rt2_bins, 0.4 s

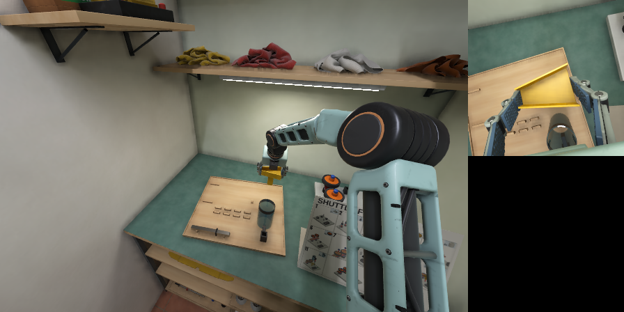R 661 210 226, 40 5 -91, 11 -99 0, 91. Base. Camera 3 165 756, 78 28 -56, 33 -94 0

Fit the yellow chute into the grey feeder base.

0 149 58 147 129 128 123 105 128 128 128
